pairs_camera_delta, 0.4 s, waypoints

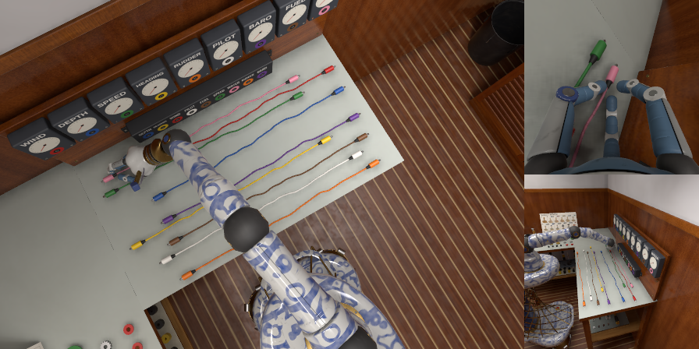R -419 -10 1164, -79 28 54, -48 -83 -27, 18, tips 0 -17 147, 15 9 147, -15 9 147. Base. Camera 2018, 0 -18 -98

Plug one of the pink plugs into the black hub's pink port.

position x=-4 y=+2 z=+10 rotation rx=+0.1 ry=-0.1 rz=+0.2 grip=+1 thumb thumb_x=+0 thumb_y=+0 thumb_z=+0 index index_x=+0 index_y=+0 index_z=+0 middle middle_x=+0 middle_y=+0 middle_z=+0 | base forward=+0 left=+0 turn_left=+0.0
